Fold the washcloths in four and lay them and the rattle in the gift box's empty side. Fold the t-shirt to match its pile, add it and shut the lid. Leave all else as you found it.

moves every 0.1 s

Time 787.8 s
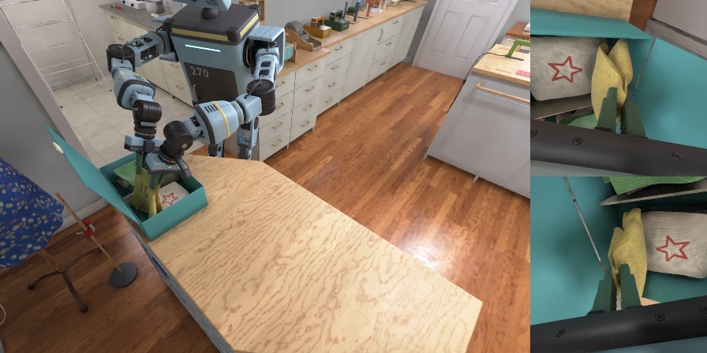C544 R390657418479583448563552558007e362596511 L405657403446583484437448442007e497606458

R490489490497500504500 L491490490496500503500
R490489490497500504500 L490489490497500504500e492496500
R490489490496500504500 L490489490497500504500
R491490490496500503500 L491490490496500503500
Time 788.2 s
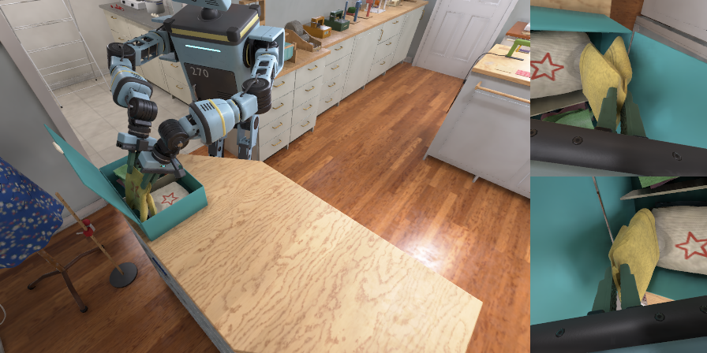C544 R386653415475580445560557556007e363594511 L401653399443580480440443444007e493604458

R492492492497500503500 L492491491497500503500
R494494494e503495500 L494493494498500502500
R497497497499500501500 L498497497
hold
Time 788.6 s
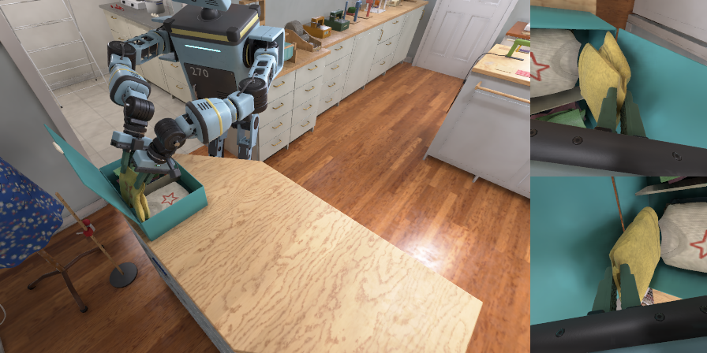C544 R382649411473576442558561553007e364593511 L398649396440577478442439447007e490604458

L500500500
hold
R500500500
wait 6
R499502499500500501500 L499502499499500501500
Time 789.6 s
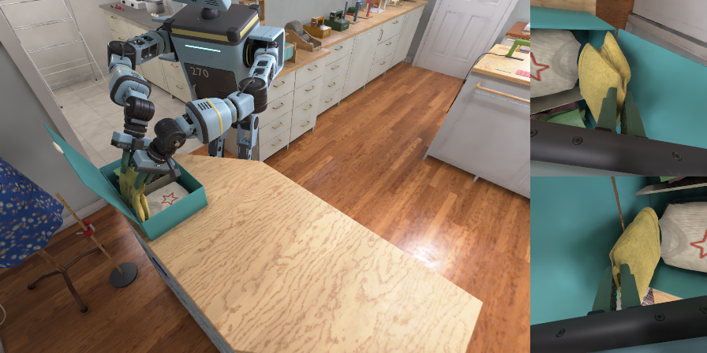C544 R382649411473576442558562553007e364593511 L398649396440577477442439447007e490604458

R498505498 L499505498
R498509497499500501500 L498509496
R497511496 L497511495499500501500
R497512496 L498512496
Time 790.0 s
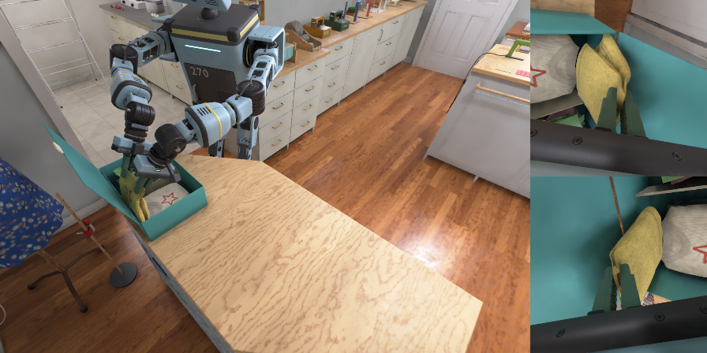C544 R381654410472576441557562553007e365596510 L397654395439576477442437447007e488607459

R498512497 L499512497
R499512499499500501500 L499513499
R500512501 L500512500
R504510503501500499500 L503509503500500500500
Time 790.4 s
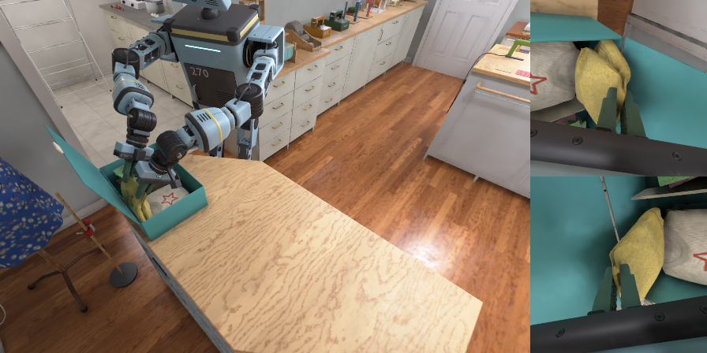C544 R381659410471575441557563553007e366599510 L396659394439576477443437447007e487610459

R506506506502500498500 L506507506501500499500
R508504508502500498500 L509504508502500498500
R509502510502500498500 L509502509503500497500
R510502510503500497500 L510501509503500497500
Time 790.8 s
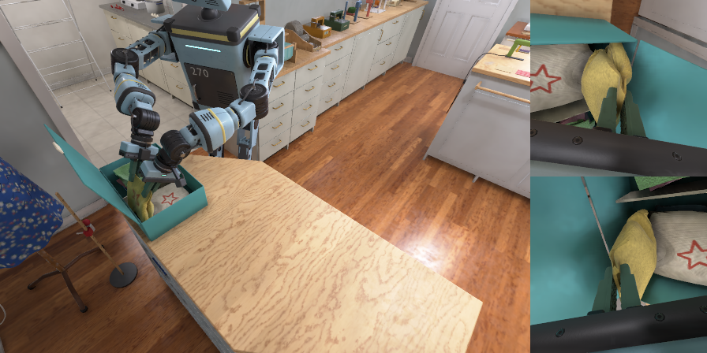C544 R385661413475578443559559555007e365599510 L400660398442578479440441445007e491610459

R509502510503500497500 L510502510503500497500e511493498
R509503510503500497500 L510503510503500497500
R509503510503500497500 L509503510503500497500
R509504510503500497500 L510504510503500497500
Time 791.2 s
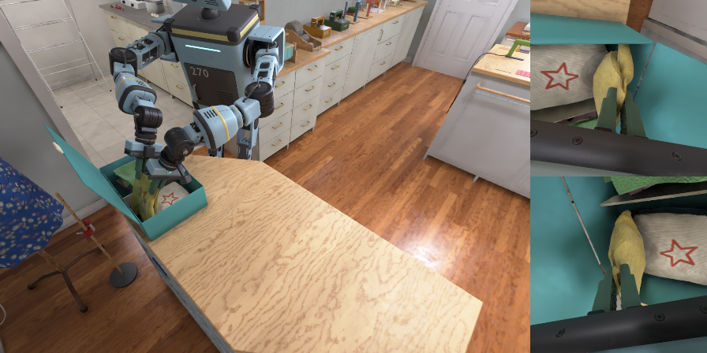C544 R389662418479582447562553557007e363599511 L405662402446582483438447443007e496608458

R510505510504500497500e500497500 L510504510504500497500
R510504509504500497500 L510504509504500496500
R510504509503500497500 L509504509503500496500
R508507509503500497500 L508505509502500497500
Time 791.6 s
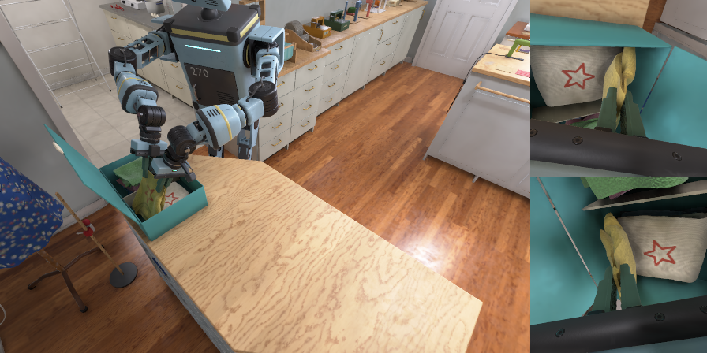C544 R394664422483586451565547560007e363598511 L409664406450586487435453440007e499607458

R508508509503500497500 L508508509502500498500
R508509508502500497500 L508509508503500498500
R508509508502500498500 L508509507503500498500
R507509508502500498500 L508509507502500498500
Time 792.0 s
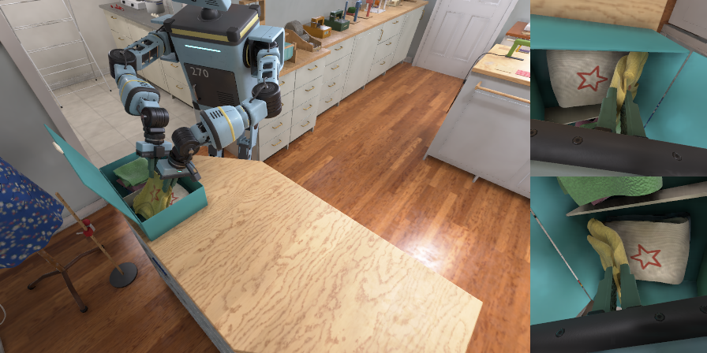C544 R397668425486588454566543561007e362600511 L412668410453588490434457439007e502608458

R507509508503500498500 L508509508502500497500
R507509507503500497500 L507509508503500497500
R507509507503500497500 L507509508503500497500
R506511507503500497500 L507510507503500497500
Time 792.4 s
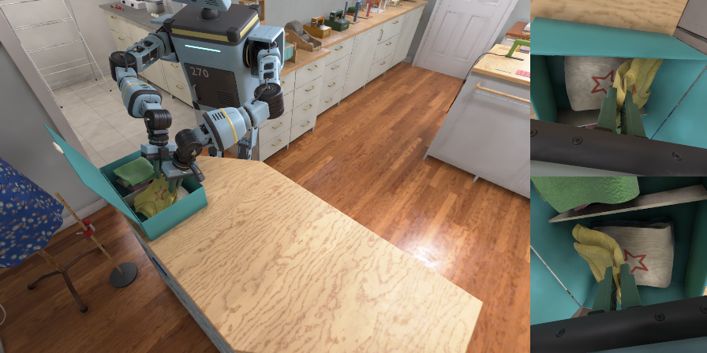C544 R400672428490590458568537563007e362603511 L416672413457590493432462437007e504609458

R506511506503500497500 L506510506503500497500e498500500
R506511506503500496500 L506511506504500497500e497500500
R506511506503500496500 L506510505504500496500
R506512507504500497500 L506512506504500496500
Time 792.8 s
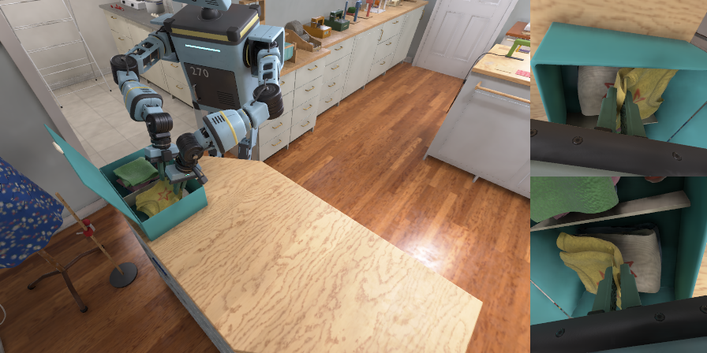C544 R403677430494592461570532564007e362606511 L418676415461592497430469435007e504610458

R506511506504500497500 L506511506503500496500
R505511505504500496500 L506511506504500496500
R505512505504500495500 L505512506504500496500
R503510504503500496500 L503510504503500496500
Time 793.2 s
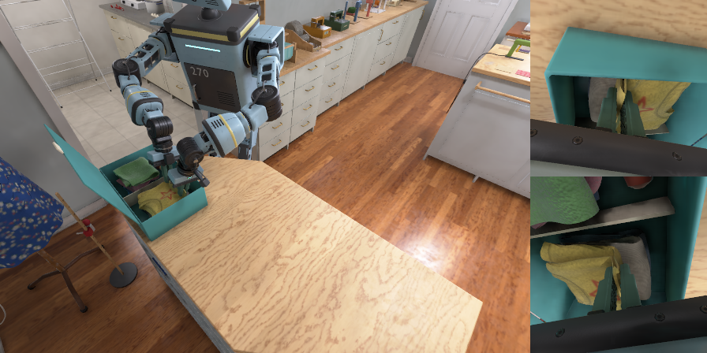C544 R405682433500594467571523566007e363610512 L421682418467594503429477434007e502612458

R502507503502500498500 L502507502502500497500
R502504502501500499500 L502504501
L501501501501500500500
hold
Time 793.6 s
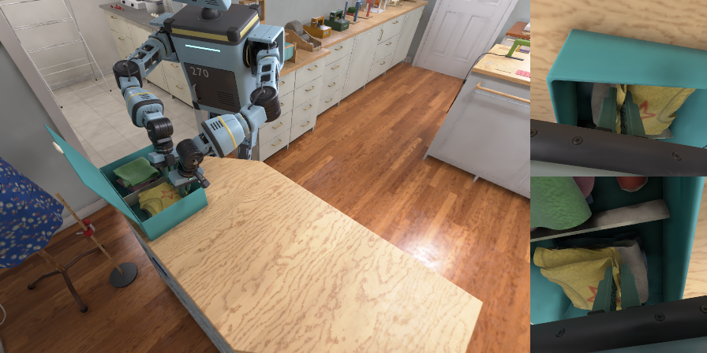C544 R406684434501595468572521566007e363611512 L421683418469595504428479434007e501612458

hold
R501501501503500497500 L501501501503500497500
R502501502506500494500 L503502502505500494500
R502501502e501500500
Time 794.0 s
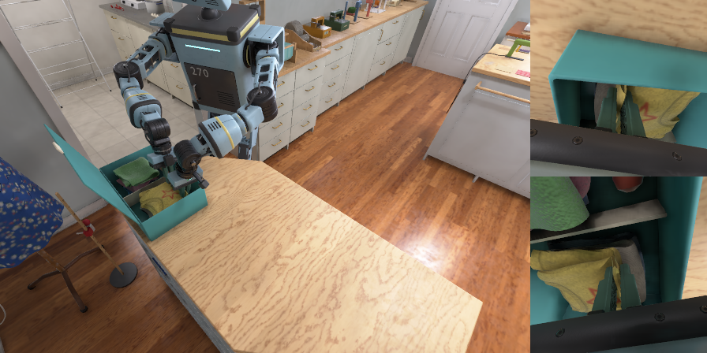C544 R407684434506596473573514567007e363612512 L422684419473596508427485433007e498613458

hold
R501500501 L501500501501500499500
hold
hold
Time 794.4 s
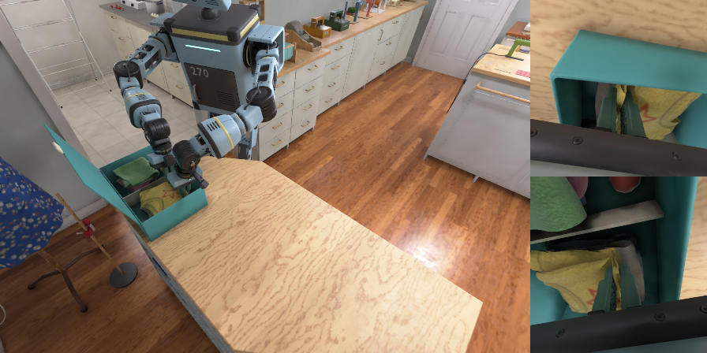C544 R407684434506596473573514567007e363612512 L422684419474596509427487433007e497613458

L500500500500500500500
hold
R500500500500500500517 L500500500500500500517
L500500500
hold
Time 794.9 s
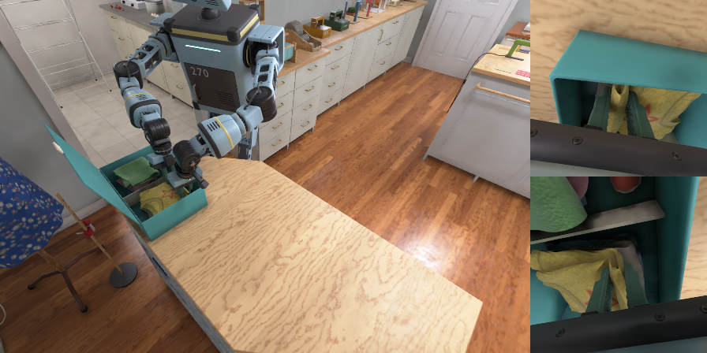C544 R407684434506596473573514567024e363612512 L422684419474596509427486433024e498613458

hold
hold
hold
R501499501501500499500 L501498500501500499500
R502496502503500497500 L502495501503500497500
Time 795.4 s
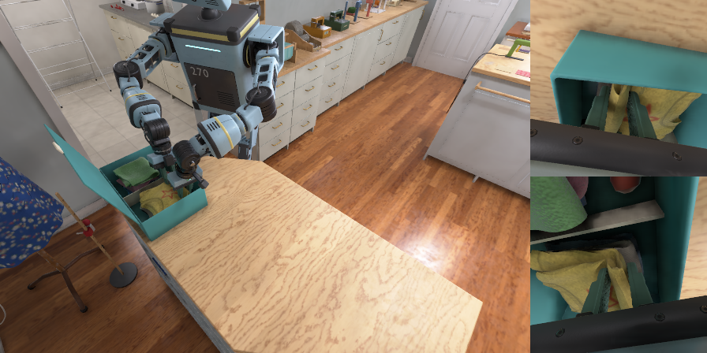C544 R407684434507596473573513567024e363612512 L422684419475596509427487433024e497612458

R503492503504500496500 L503491503504500496500
R504488505504500496500 L504488505503500497500
R505485505 L504485505502500498500
R504484504501500499500 L504485505
